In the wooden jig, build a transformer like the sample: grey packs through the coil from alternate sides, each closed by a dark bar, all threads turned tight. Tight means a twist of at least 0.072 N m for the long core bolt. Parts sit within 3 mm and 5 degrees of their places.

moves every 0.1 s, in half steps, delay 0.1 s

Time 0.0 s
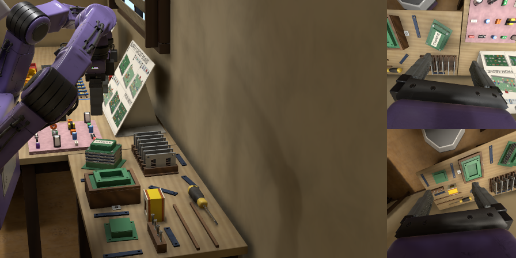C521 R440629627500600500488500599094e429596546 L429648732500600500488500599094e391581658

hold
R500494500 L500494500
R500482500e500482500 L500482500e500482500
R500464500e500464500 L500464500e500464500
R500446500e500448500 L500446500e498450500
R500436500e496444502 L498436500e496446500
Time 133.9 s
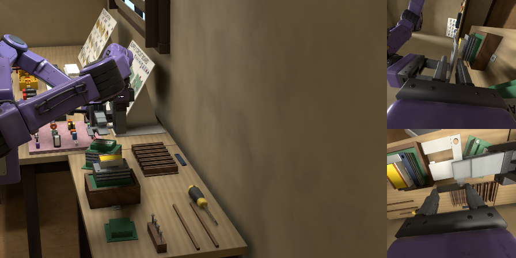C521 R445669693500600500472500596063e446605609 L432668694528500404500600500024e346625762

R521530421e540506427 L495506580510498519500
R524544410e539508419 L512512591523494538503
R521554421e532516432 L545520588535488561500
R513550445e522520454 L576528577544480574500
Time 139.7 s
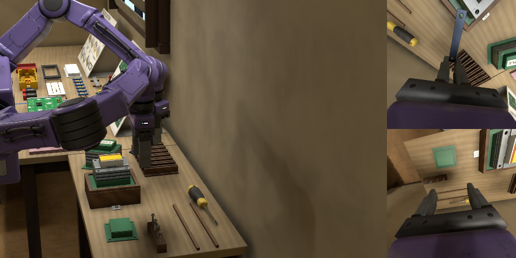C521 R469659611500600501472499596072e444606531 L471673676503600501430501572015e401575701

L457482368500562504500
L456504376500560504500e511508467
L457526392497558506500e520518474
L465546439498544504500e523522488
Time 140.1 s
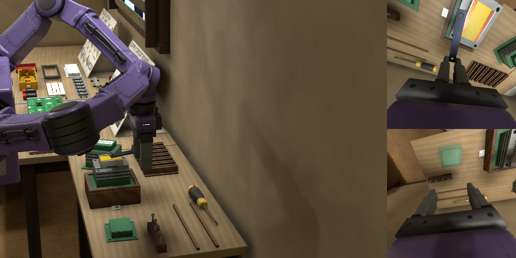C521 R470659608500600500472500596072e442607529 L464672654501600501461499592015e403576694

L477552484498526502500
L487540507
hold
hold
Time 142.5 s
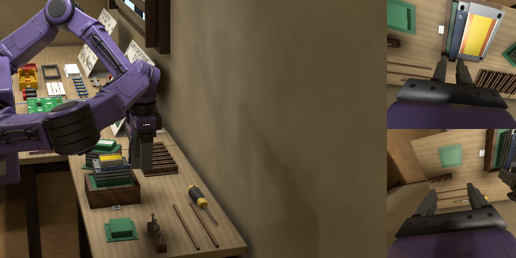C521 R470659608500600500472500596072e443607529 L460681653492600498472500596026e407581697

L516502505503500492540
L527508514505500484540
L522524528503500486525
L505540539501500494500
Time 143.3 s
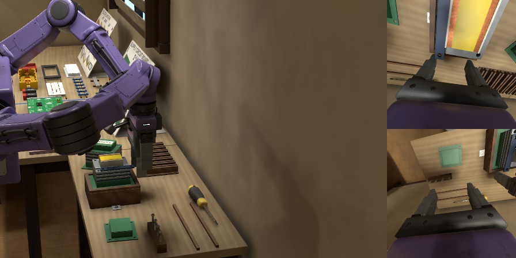C521 R470659609500600500472500596072e443607529 L462690662498600499472500596068e408582699

L474502496
L478500494
hold
hold
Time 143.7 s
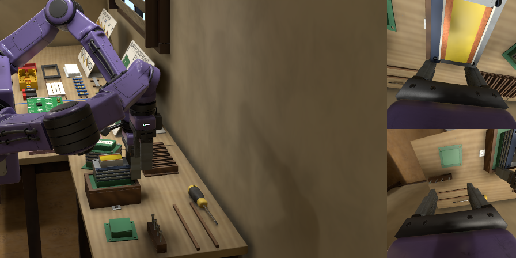C521 R470659608500600500472500596072e442607529 L458690661498600499472500596068e407581699

hold
R488518499496474500494 L502476500
R474538496492446499500 L505450506
R456560494486414501500e512528503 L504424526
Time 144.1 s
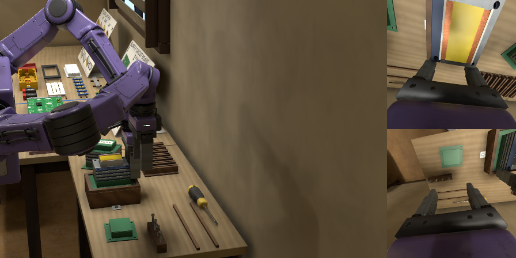C521 R468662608500600498460502592066e443608529 L458687661498600499472500596068e406580700

R444574493482392502500e517538510 L494414552
R440586495477378506500e523544514 L481420579
R444592495477372510500e526550522 L470434598500500500500
R456596494477372516500e528552526 L461448609
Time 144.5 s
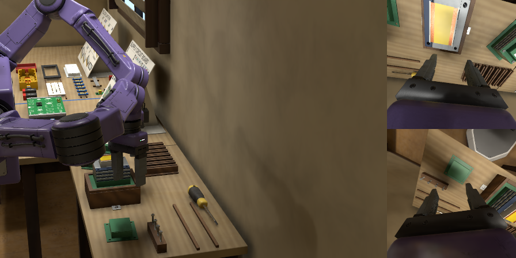C521 R459676607503599487410509544066e446615531 L456673673499600499472500596068e396573709

R470596493476380518500e527554530 L456456615502500500500
R484588495481408516500e522550524 L454462614502500500500
R492570497487440511500 L454464616
R496542500496470506500 L454466614
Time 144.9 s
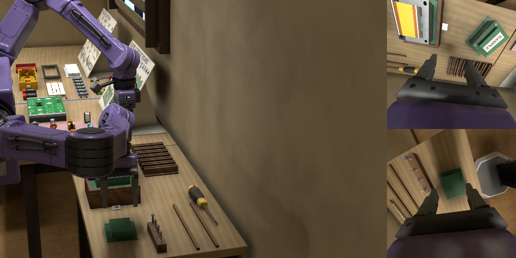C521 R455692606504597477401501484066e451624536 L448666692500600499472500596068e381570722

L456466611502500500500e420500563
L462470593
L472476572
L482486543
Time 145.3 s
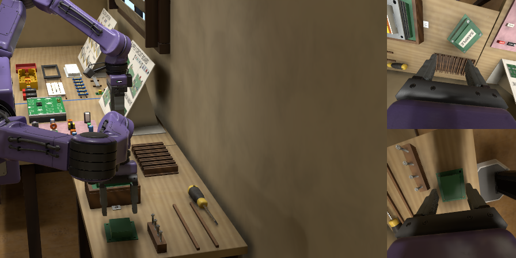C521 R455694606505597477402500479066e451625536 L441660709500600500472500596068e368570732

hold
hold
hold
R500500500 L500500500500500500500
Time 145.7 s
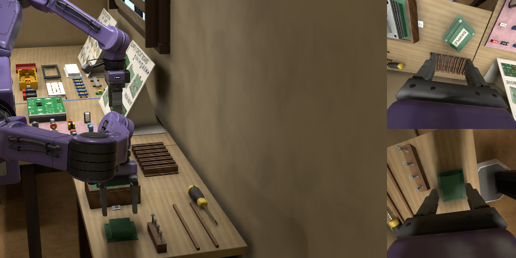C521 R455694606505597477402500479066e451625536 L440659712500600500472500596068e367570733

R500504500
R502520498
R502538496
R502546496e500528502
R502546498e500530500
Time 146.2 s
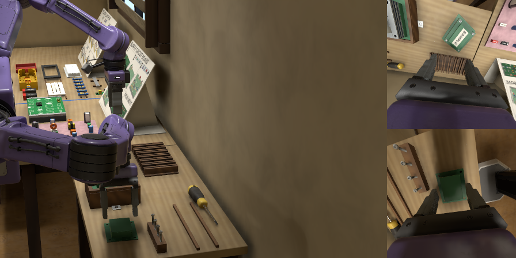C521 R455698606505597476402500479066e451627537 L440659712500600500472500596068e367570733

R500536500
R500524500
R500512500
hold
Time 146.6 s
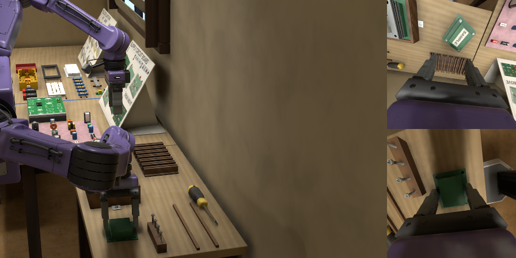C521 R455704605505597476402500479066e451631537 L440659712500600500472500596068e367570733

hold
hold
R500500500500500500460
R500500500500500500460
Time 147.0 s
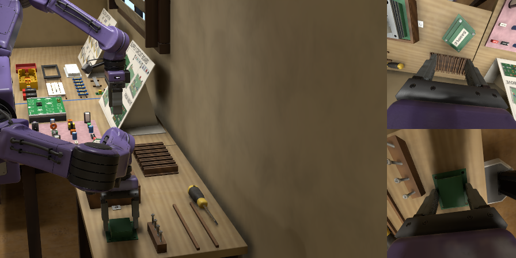C521 R455704605505597477402500479053e451631537 L440659712500600500472500596068e367570733

R500500500500500500460
R500500500500500500490
R500500500500500500490
R500500500500500500490
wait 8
R498474502500510498500
R497444508502522498500
R491414531506546499500e507450513
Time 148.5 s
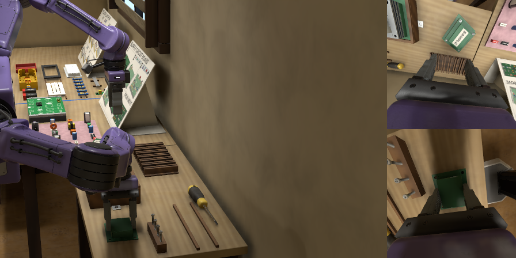C521 R455702606505597477402500482053e451628537 L440659712500600500472500596068e367570733

R485400555508566499500e515438535
R479398580508582499500e523432560
R475402598506588501500e524424572
R472414610506590503500e521426586
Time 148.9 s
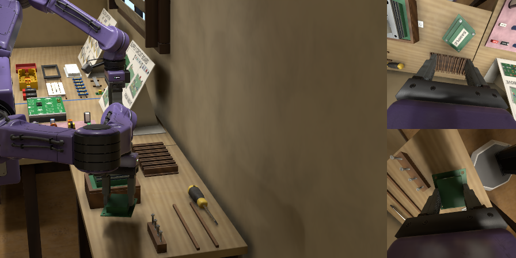C521 R453686615497598481402502522053e454617545 L440659712500600500472500596068e367570733

R470422616504590504500e514428594
R469428622502590504500e508432599
R469436626499590506500e501440602
R469450630497590506500e497450608
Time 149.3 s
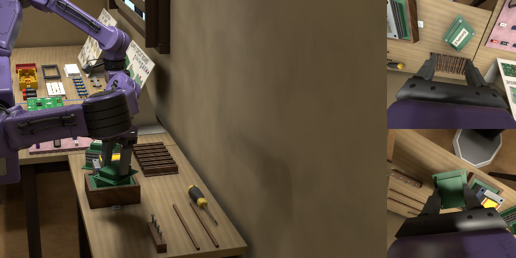C521 R447672636486598486428500570053e456604562 L440659712500600500472500596068e367570733

R471470626495586508500e493464604
R478504592496564506500e497490578
R487532553498540504500
R494534522
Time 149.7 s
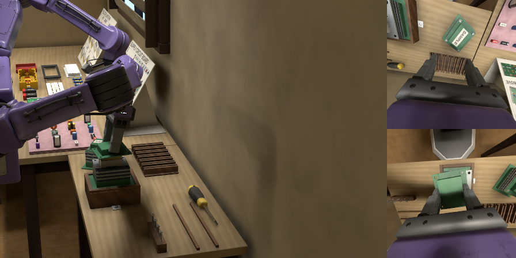C521 R443668655478597491467501594053e455601577 L440659712500600500472500596068e367570733

R497520506502508500500
hold
hold
R500500500
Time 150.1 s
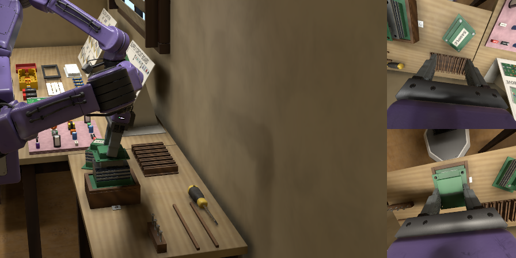C521 R442672656477597493472500596053e456602578 L440659712500600500472500596068e367570733

hold
hold
hold
hold
R500510500
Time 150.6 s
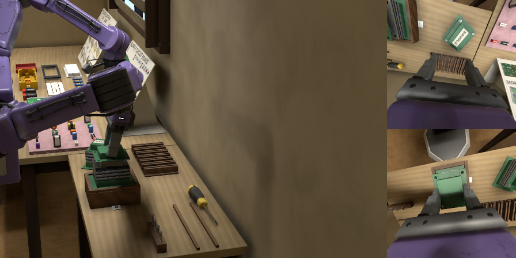C521 R442672656477597493472500596053e456602578 L440659712500600500472500596068e367570733

R498520500
R498526500
R498524500
R500520500
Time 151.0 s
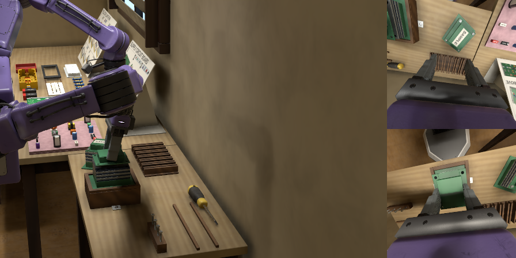C521 R442676656477597493472500596053e456604578 L440659712500600500472500596068e367570733

R500516500
hold
R500504500500500500538
hold
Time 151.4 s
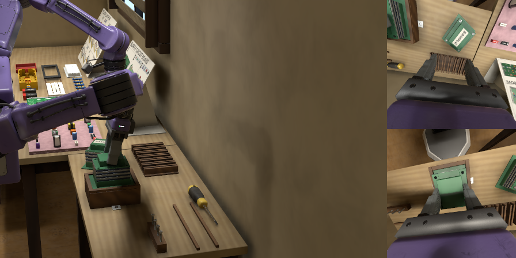C521 R442678657477597493472500596074e456604579 L440659712500600500472500596068e367570733

hold
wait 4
R500504498500500498500
R500518498503500486500
R502534500506500472500e500500496
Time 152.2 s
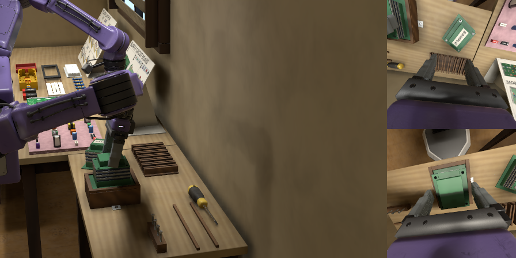C521 R442679656479598494472500596091e456604579 L440659712500600500472500596068e367570733

R504544502509500465500
R504542502511500465500
R502528500508500477500
hold
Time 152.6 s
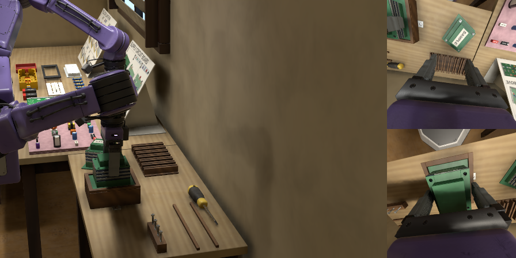C521 R443686657498600499472501596091e456604579 L440659712500600500472500596068e367570733

R500502500502500496500
hold
hold
R500500500500500500460
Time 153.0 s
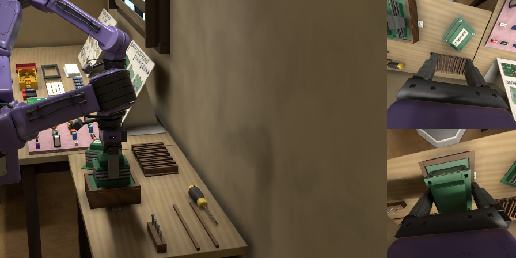C521 R443686657500600500472500596091e456603579 L440659712500600500472500596068e367570733

R500500500500500500460
R500502500500500500460
R500502500500500500490
R500502500500500500510
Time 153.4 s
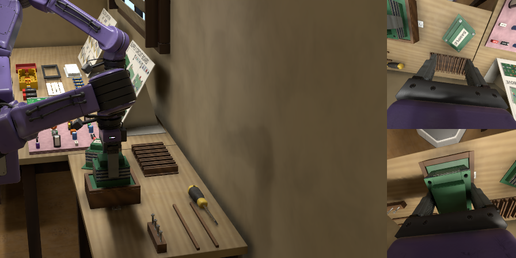C521 R443686657500600500472500596080e456603578 L440659712500600500472500596068e367570733

hold
hold
hold
R500474500
R500446498500498500500e491474489
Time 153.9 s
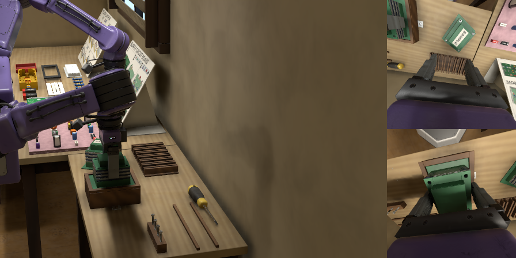C521 R443686657500600500472500596090e456603578 L440659712500600500472500596068e367570733

R507416489500486500500e488468471
R517406471500470500500e490474451
R537428441500446500500e497496421
R556462410498426500460e503526398
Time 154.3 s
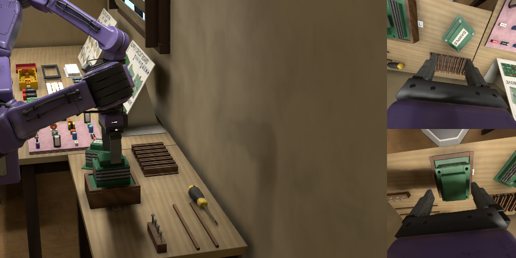C521 R446671652501600500457500590090e454598570 L440659712500600500472500596068e367570733

R568494391498414502460e502548384
R572512386498410502460e496562381
R572522386498408500468e488566389
R570528386498408500500e477568390
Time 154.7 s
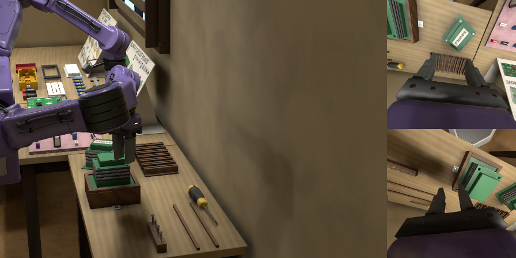C521 R458671634500600501417499556017e454608550 L441659712500600500472500596068e367570733

R568534385498408500500e470568401
R568540387498408500500
R568552391498410500500
R561560401498414498500
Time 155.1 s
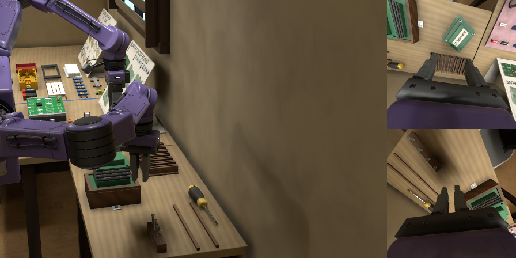C521 R470678614500600501400500504017e448619533 L440659712500600500472500596068e367570733

R544564430498432498500
R524560458498456498500
R510544483498478500500
hold
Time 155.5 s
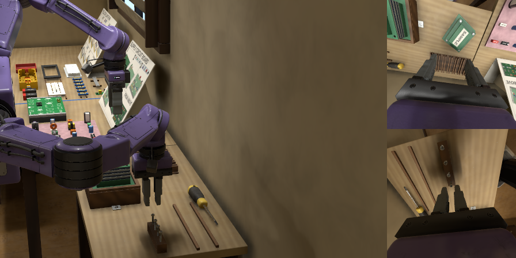C521 R476688605500600500404500472017e445625527 L440659711500600500472500596068e367570733

hold
hold
hold
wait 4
R500516500
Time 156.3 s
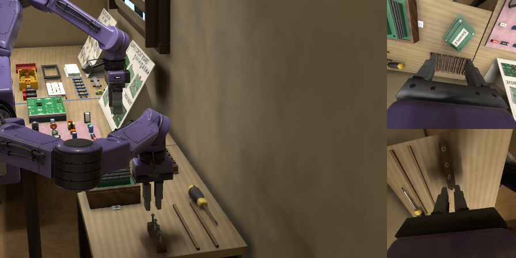C521 R476689605500600500404500471017e445625527 L440659712500600500472500596068e367570733

R502532500500502500500e502518500
R502536500
R502528500
hold
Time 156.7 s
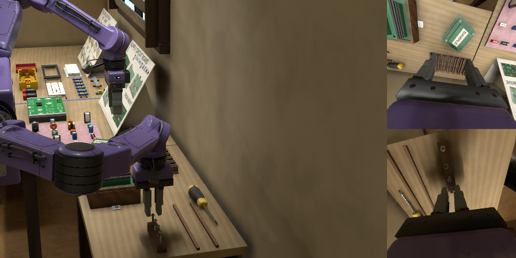C521 R476694605500600499404500472017e445628528 L440659712500600500472500596068e366571733

hold
hold
hold
R500500500502500500482
hold
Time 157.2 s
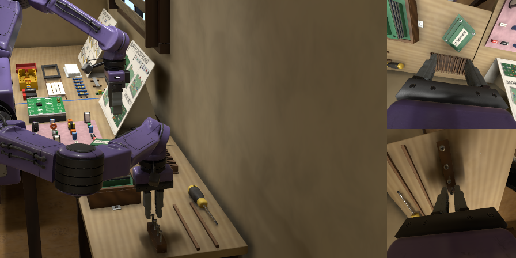C521 R476695605500600500404500472017e445628528 L440659712500600500472500596068e366571733

hold
hold
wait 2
R500482500
R500462500
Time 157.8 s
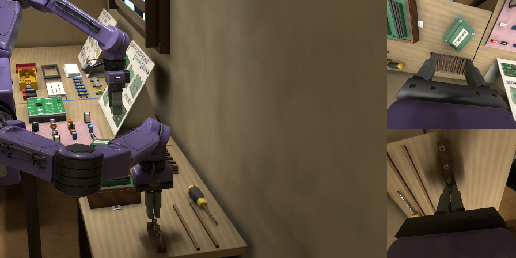C521 R476695605500600500404500472008e445628528 L440659712500600500472500596068e366571733

R500440500
R498430504498498500500
R488420525498484500500e511474515
R478416548500468500500
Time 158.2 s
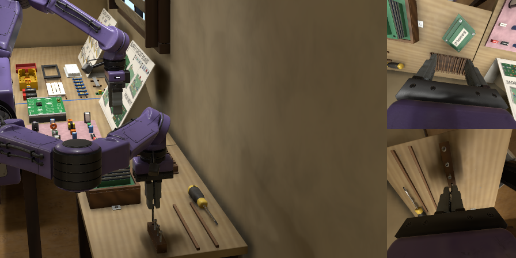C521 R476684605500600500404500471008e445623528 L440659712500600500472500596068e367571733

R467420575500456500500
R460428593500452500500
R455438605500450500500e543468582
R452446610500450500500e542472594
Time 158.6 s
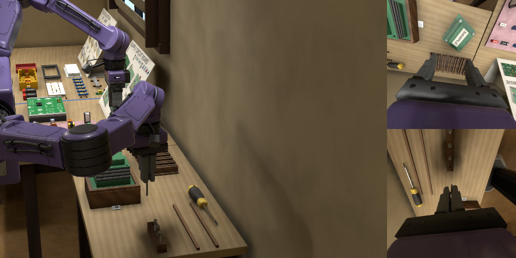C521 R470671618501600500415500448008e451617539 L440659712500600500472500596068e367570733

R450454614500450502500e539480602
R450462616500450500500
R450474616502448500500
R452490610502452500500
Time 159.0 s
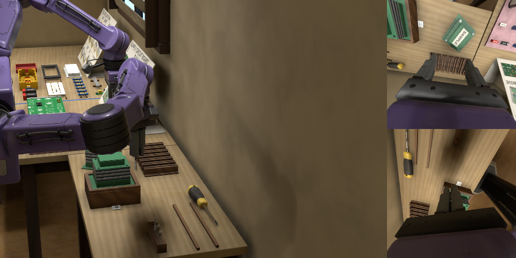C521 R462663638500600499435499424008e457613557 L440659712500600500472500596068e367570733

R465516579502464500500e514514573
R480536544502478500500e510532543
R493534515
hold
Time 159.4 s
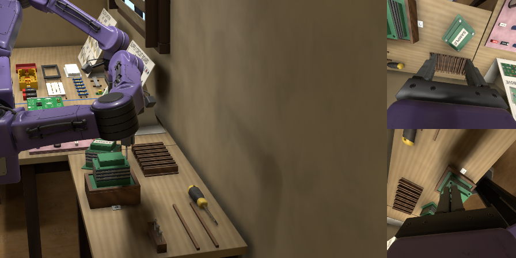C521 R456665651500600499452499413008e459616568 L440659712500600500472500596068e367570733

hold
R500502500
hold
hold
